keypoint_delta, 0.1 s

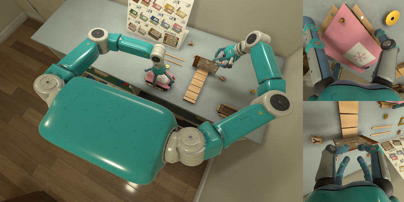R 321 707 488, -41 89 21, -22 -32 92, 32, tips 0 -23 123, 23 0 123, 0 23 123, -23 0 123. L -3 807 454, 1 100 -3, 46 2 89, 118, tips 0 66 123, 94 0 110, 0 -65 123, -93 0 111. Base. Camera 845, -6 94 34, 100 6 0

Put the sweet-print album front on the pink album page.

R500500500501501496499498504t500500500i500500500m500500500r500500500 L499488500498500497502500505t500500500i501500499m500500500r498500499 B500500500
